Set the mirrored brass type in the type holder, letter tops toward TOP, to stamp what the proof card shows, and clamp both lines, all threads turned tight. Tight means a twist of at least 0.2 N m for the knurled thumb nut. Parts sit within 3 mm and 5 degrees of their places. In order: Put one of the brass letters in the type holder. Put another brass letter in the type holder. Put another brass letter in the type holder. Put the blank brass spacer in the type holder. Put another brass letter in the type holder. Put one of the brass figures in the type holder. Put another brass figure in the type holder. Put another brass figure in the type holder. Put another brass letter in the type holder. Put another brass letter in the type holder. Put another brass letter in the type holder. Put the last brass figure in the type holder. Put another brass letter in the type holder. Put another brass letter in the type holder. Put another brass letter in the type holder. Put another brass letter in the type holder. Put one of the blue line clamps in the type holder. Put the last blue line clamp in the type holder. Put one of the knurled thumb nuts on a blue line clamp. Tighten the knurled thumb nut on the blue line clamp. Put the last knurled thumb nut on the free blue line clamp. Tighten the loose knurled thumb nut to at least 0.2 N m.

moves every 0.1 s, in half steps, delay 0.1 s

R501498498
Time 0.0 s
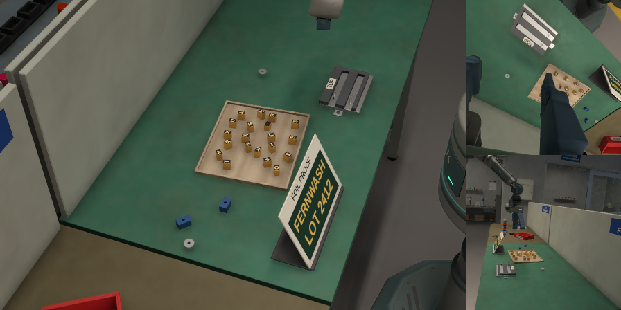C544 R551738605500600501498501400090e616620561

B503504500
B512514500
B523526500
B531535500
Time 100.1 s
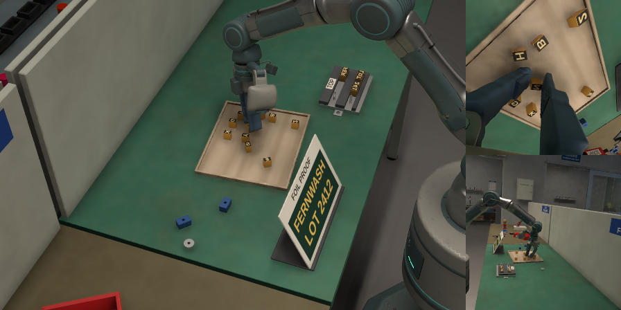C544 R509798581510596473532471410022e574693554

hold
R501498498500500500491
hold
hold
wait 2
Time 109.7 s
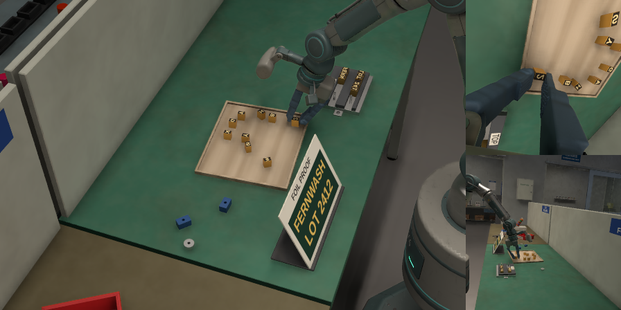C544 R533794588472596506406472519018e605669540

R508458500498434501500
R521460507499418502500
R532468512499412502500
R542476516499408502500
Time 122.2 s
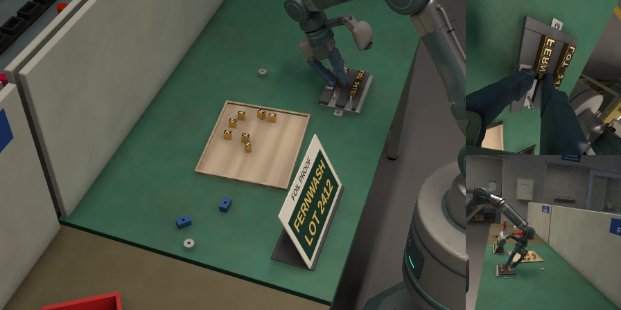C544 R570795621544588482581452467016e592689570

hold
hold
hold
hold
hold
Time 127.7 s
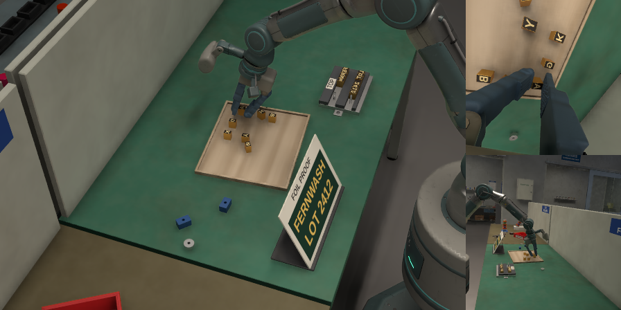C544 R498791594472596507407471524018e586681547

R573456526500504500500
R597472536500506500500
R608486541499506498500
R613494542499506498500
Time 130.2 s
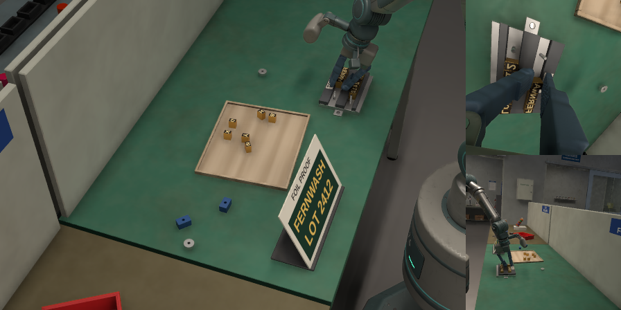C544 R564795620473596510411471536018e616670553

R504506501
R502502499
hold
hold
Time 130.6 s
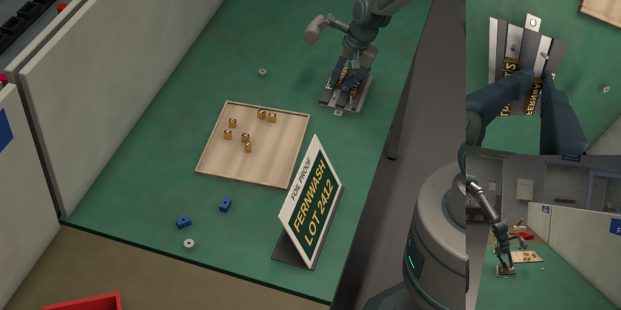C544 R564796621473596510411471536018e615671553

R501500498
hold
R501500498500500500510
hold
hold
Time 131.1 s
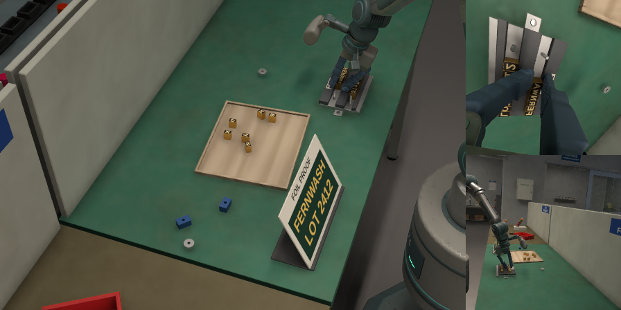C544 R563796621473596511411471535022e615671553

R505498497
R505494497
R505486497500500500496
R503478497
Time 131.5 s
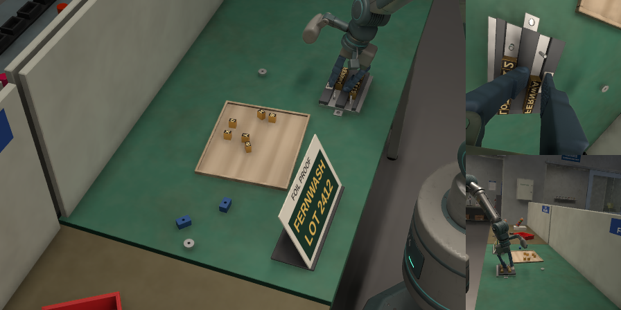C544 R563795621473596511411471535027e616670553

R498462492500504500500
R486450485500510500505
R461454465500518500500
R437466444500526500500
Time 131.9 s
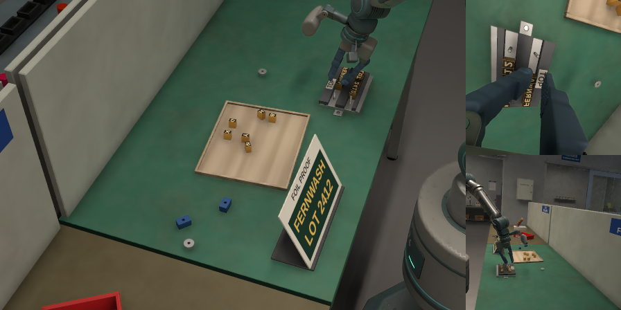C544 R560787618474596512414471542021e617668546

R421482430499532498500
R413490424500534500500
R410496421500536500500
R410496419500538500500
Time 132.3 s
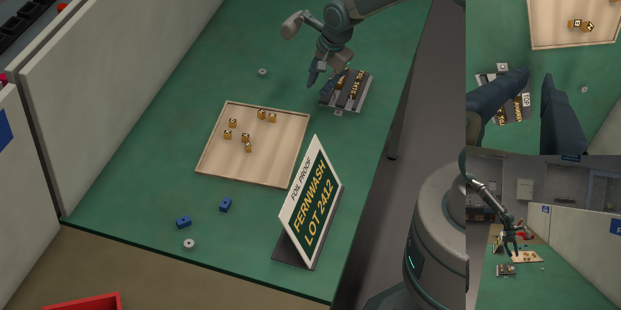C544 R540785600479596519428472563026e612667539

R410498419500538500500
R410498419501536502500
R410498421501536502500
R412498420501536502500
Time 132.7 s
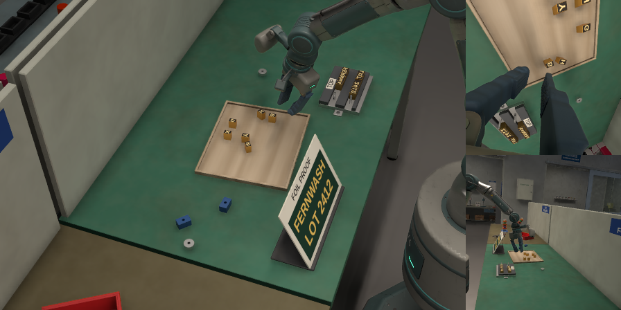C544 R523785586484596524444471578026e602669534

R412504420499536502500
R415510422499536502496
R428520434500534500500
R447530450500530500500
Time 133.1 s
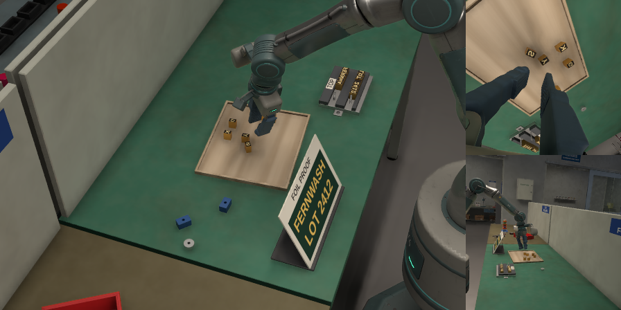C544 R505787570491596527466471589023e588674530

R471532470500522500500
R488526487499514502500
R499514496499508502500
hold
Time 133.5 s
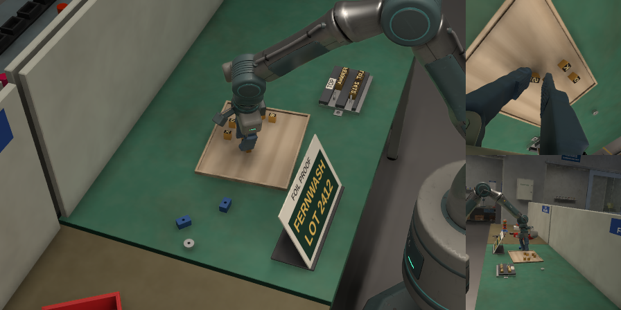C544 R501793567494596528478471593022e582678529

hold
hold
R501506502
R500516506
R500522506
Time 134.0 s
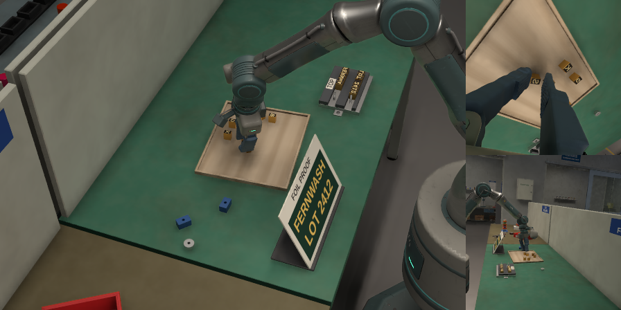C544 R501795567493596528478471593022e580679529

R501520502
R503512497
R505506495
R503500495
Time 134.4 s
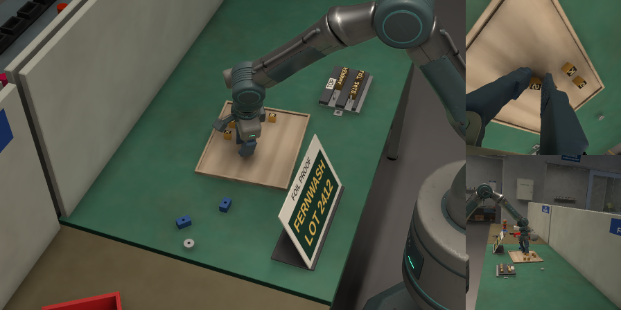C544 R501798567493596528478471593022e579680530

hold
hold
R501498498500500500491
hold
hold
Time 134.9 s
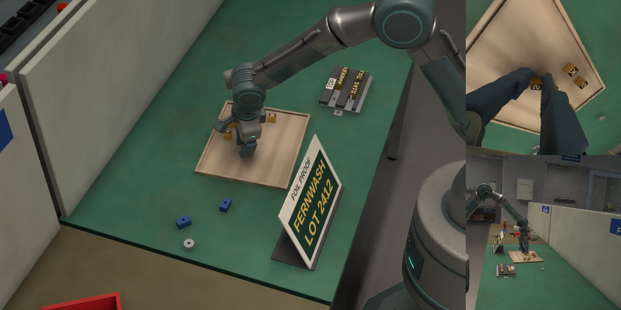C544 R501798567493596528478471593021e579680530

hold
hold
hold
R502496499500500500492
hold
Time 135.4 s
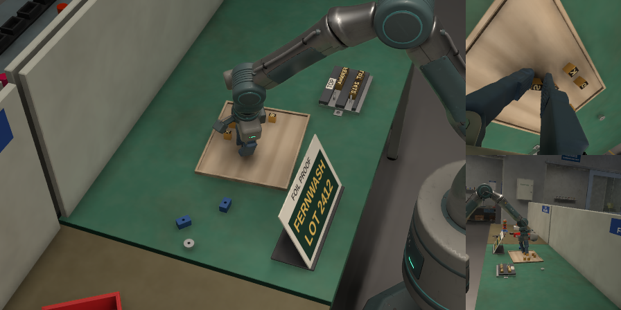C544 R501798567494596528478472593018e579680530

hold
hold
R502488499
R502476499500498500500
R504458501500494500500
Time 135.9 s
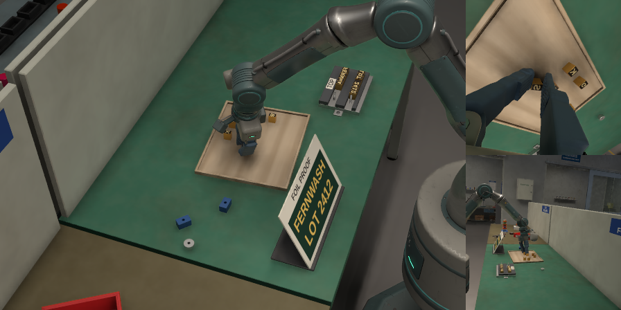C544 R501797567494596528477472593018e580679530

R512448507500490500500
R533448524500482500500
R555456543500474500500
R574470559500468500500
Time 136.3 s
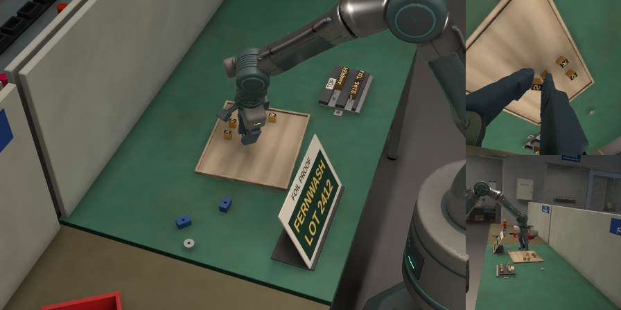C544 R505788571491596527468471590018e589674530

R585484568500466500500
R590494571500466500500
R590496571500464500500
R589496569500464500500
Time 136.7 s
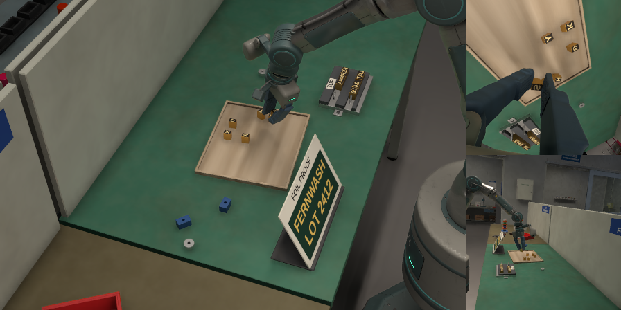C544 R522785585484596523447472580018e603668534

R591496569500464500500
R591498569502464499500
R591498569502464499500
R589498569502464499500
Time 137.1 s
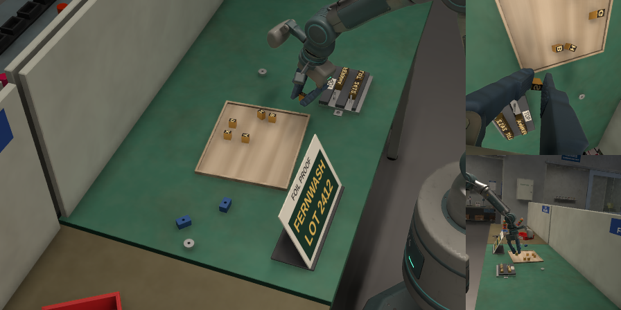C544 R541785600478596519428471563018e612666538

R589500567500464500500
R578506558500466500500
R562512545502468499500
R541516528502476499500
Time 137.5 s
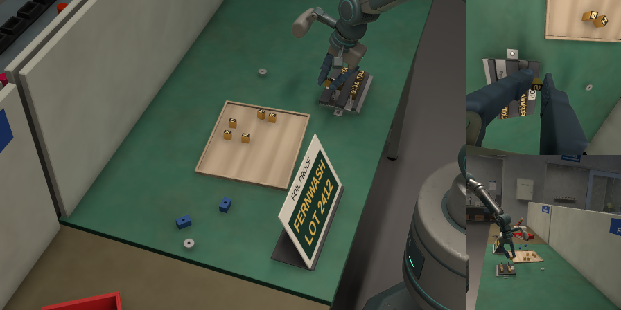C544 R558786613474596512415471544018e617667544

R525516516502484499500
R512510505
hold
hold
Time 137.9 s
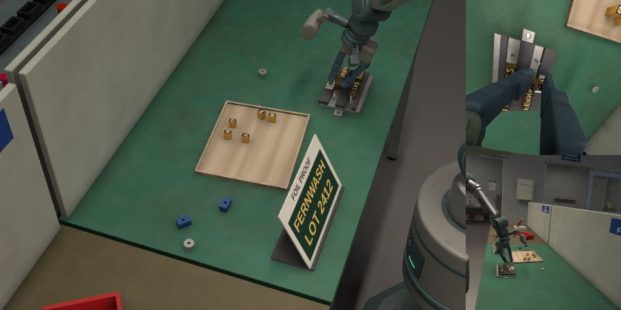C544 R562790617473596510411471535018e618668547

hold
R501504498500498500500
R501512498
R501516498
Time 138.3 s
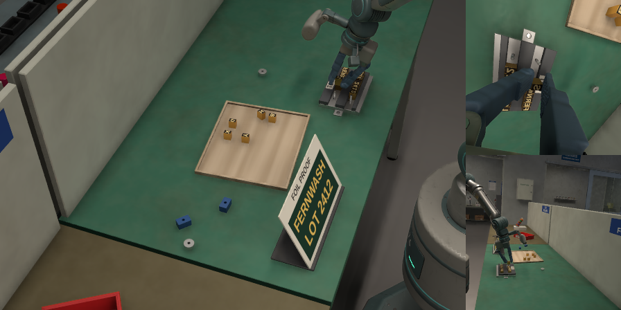C544 R562791616473596510411471534018e617668548

R501516498
R502516499
R502514501
R502508501
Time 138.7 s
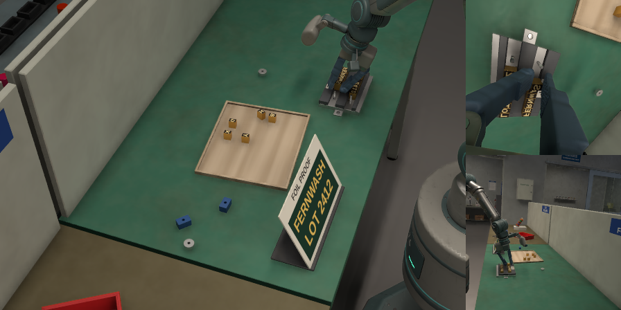C544 R562795617473596510411471534018e616669550

R504506501
R502504501
R502504499
hold
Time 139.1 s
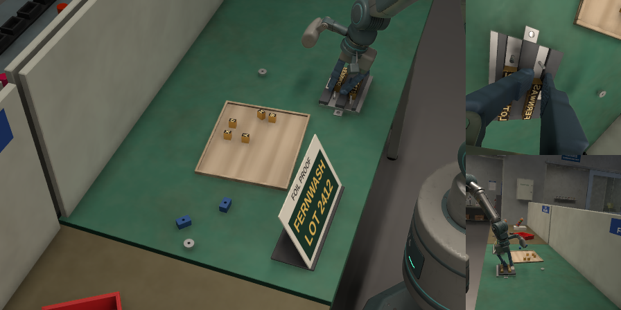C544 R562797617473596510411471535018e615670551

hold
hold
R501498498500500500510
R501498498500500500503
R501496498
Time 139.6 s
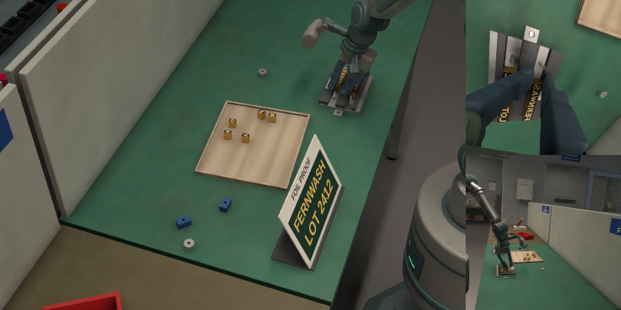C544 R562796617473596511411471534021e615670551

R505496497
R503490497
R499482498
R499474498500492500505
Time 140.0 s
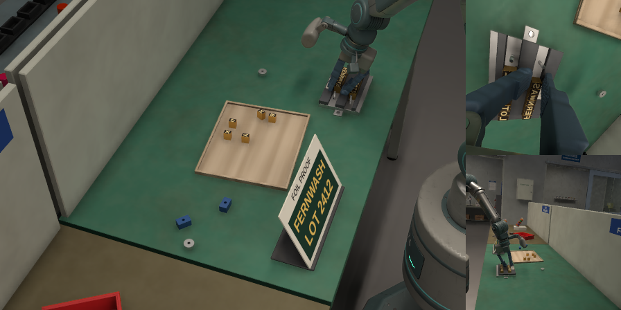C544 R562795617473596510411471535021e616669550

R501464498500480500500
R491458490500460500500
R470460479500438500500
R448468470500418500500
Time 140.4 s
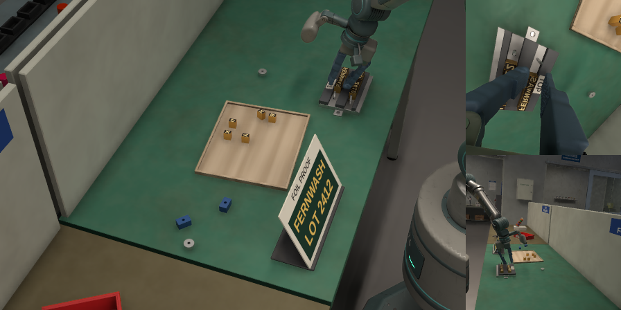C544 R561788616472596505405472516026e617669549

R435480466499406502500
R430488463499400502500
R427494462499400502500
R425496460499400502500
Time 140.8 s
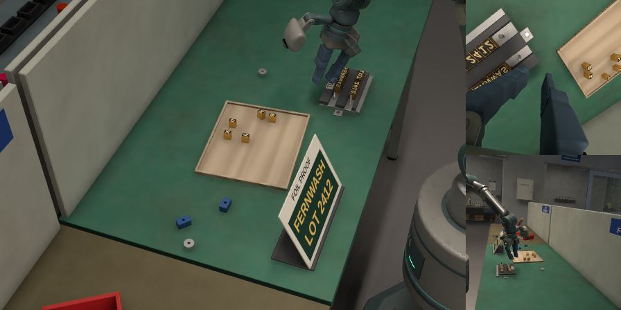C544 R547785609476596486417472453026e608673554

R425498460498400501500
R423500461498400501500
R423500461499400502500
R426504462499400502500
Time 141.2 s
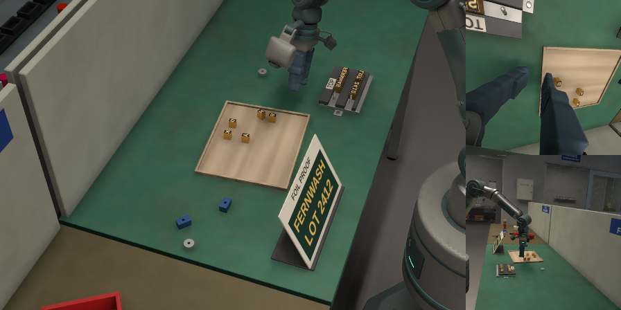C544 R531785601492596473469472409026e593682558

R427512462501400502500
R436522463501404502496
R452528469498410501500
R471528479498426501500
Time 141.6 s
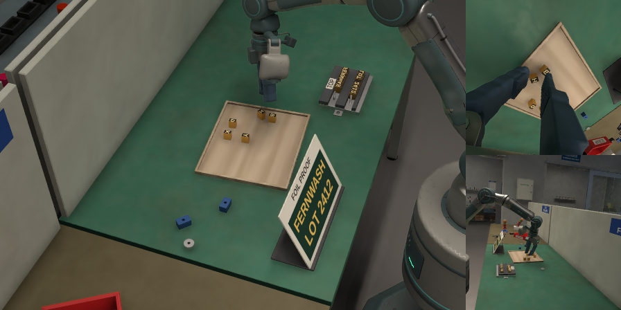C544 R516788594511596474536471411025e578692558

R487524489501448502500
R497514495501470502500
hold
R501500498500498500500
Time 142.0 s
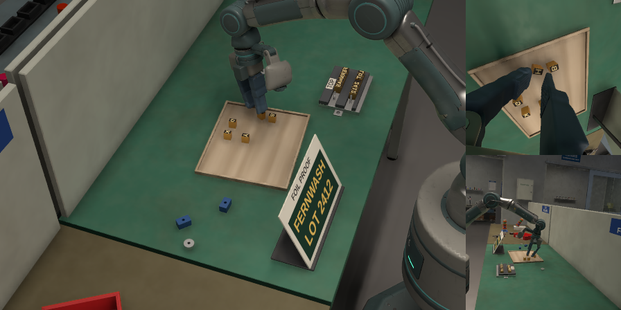C544 R513793592519596478563471428022e574695557

hold
hold
R505506495
R506516492
R507520494
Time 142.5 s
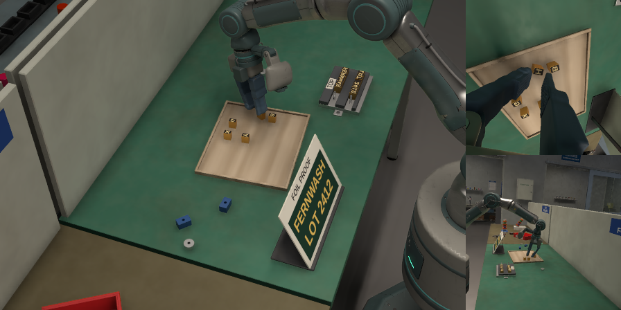C544 R513794591519596478563471428022e573695557

R503518497
R500512500
R498506501
hold
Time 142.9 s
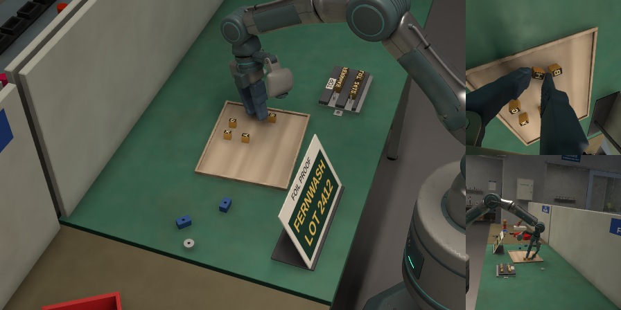C544 R513798591519596478563471428022e573697558

R502498499
R502498499500500500491
hold
hold
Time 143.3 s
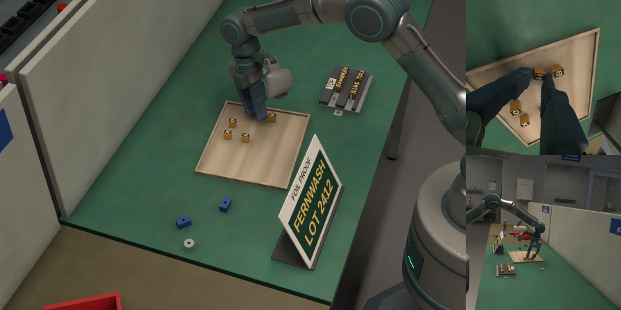C544 R513798592519596478563471428019e572697558

hold
hold
R503496497500500500492
hold
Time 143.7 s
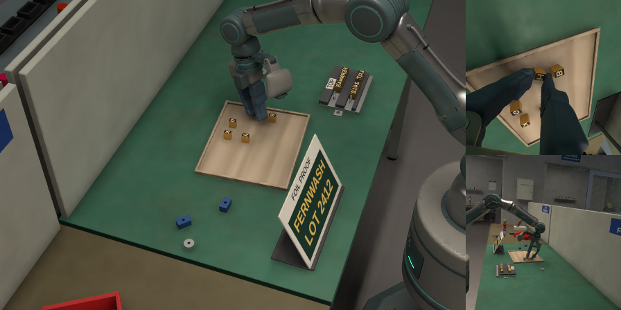C544 R513798591520596478563471428018e572697558

hold
hold
R502490499
R500482500502502501500
R500470500502512501500
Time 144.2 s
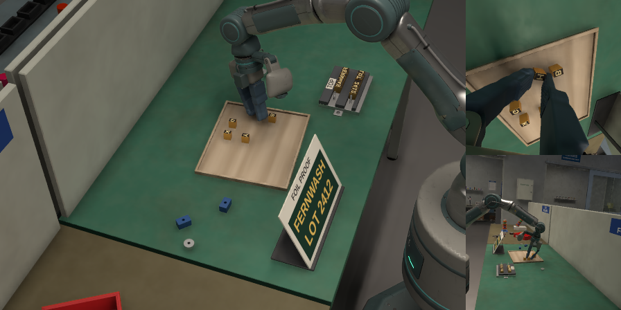C544 R513796592519596479563471427018e573696558

R502460499500528500500
R514452507500552500500
R529452515500574500500
R548462524500588500500
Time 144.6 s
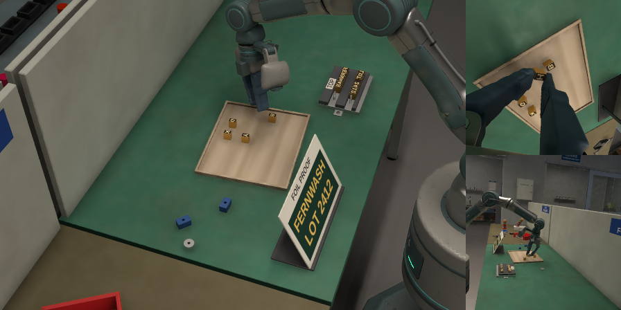C544 R516789593511596474535472411018e579691558

R560474531500596500500
R568484536500600500500
R571490539500600500500
R573494540500600500500
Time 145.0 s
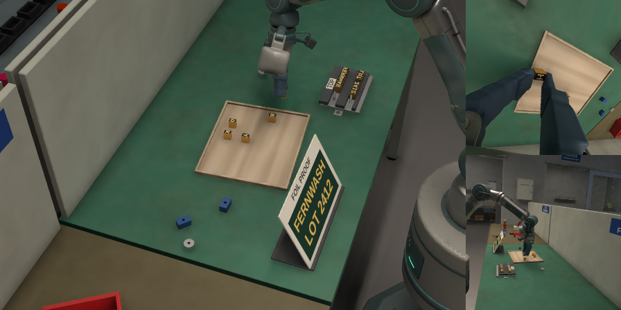C544 R529785601490596473468471410018e595681558

R575496540500600500500
R579496539501600498500
R581498540501600498500
R583500540501600498500
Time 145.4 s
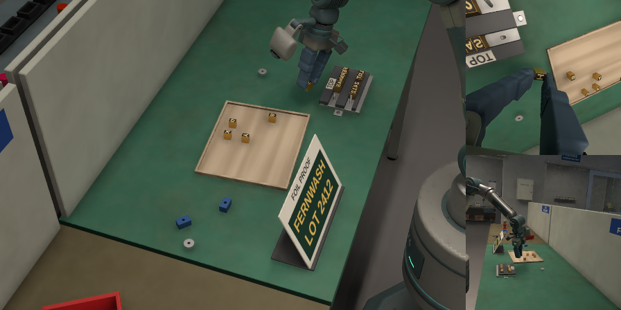C544 R545785610475596485416471454018e608673554

R583504538501598498500
R573510532501592498500
R559514526501584498500
R540514516501564498500
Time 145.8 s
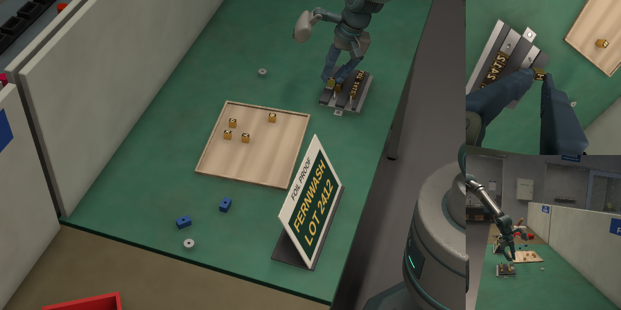C544 R560788617471596504406471517018e617669549

R523510508501542498500
R511506503501520498500
R504502499500506500500
R501498498500500500500
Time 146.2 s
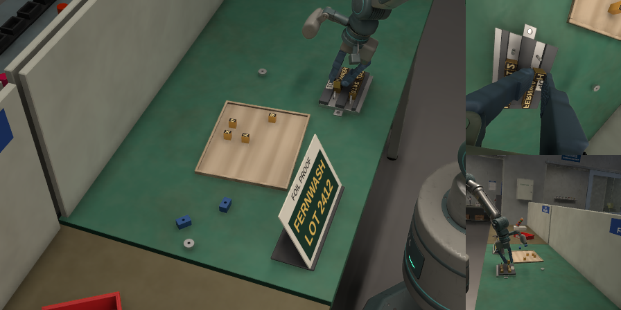C544 R563790618473596510411472535018e617668548

hold
hold
R501504498500502500500
R501510498
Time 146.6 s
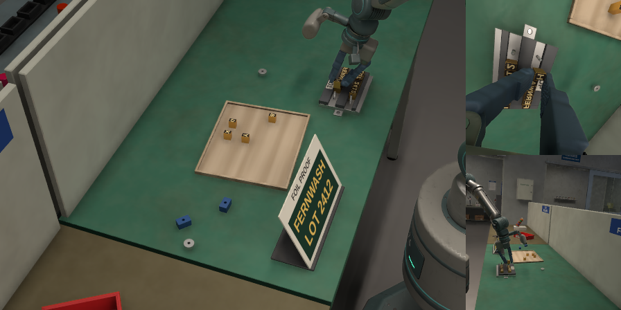C544 R563790618474596510411472535018e617668549

R502516499
R502516499
R504512499
R504508499
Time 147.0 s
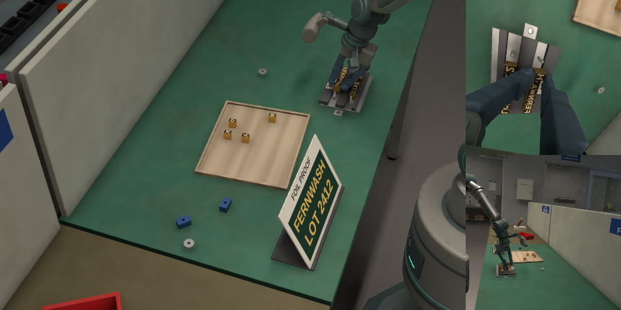C544 R563794618474596510411472536018e616669551

R502504501
R503502503
R502504501
R504508499
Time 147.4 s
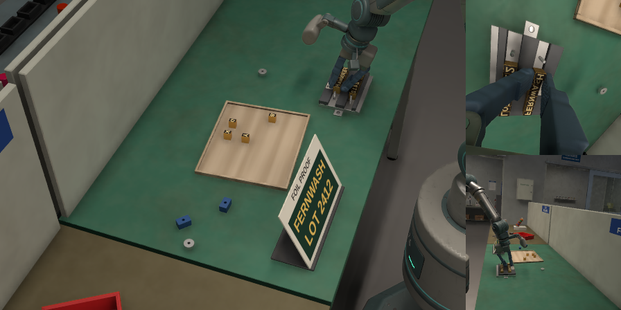C544 R563795619473596510411472536018e616670552

R504508499
hold
R504508499500500500500
hold
R503506497500500500510
hold
